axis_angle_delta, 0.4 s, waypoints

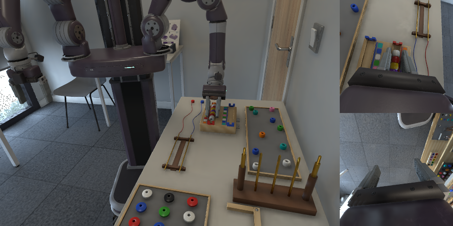R 316 -266 204, 0 0 -100, 0 100 0, 94. L 255 407 62, 69 -18 -71, -24 -97 1, 30. Base. Camera 1039 289 519, -87 -6 -49, -3 100 -8

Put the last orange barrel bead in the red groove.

right position: 0.0 0.0 0.0; rotation: 0.90 0.14 0.41 0.1
left position: 1.0 1.4 3.2; rotation: 0.26 0.83 -0.48 10.5
base: 0.0 0.0 0.0
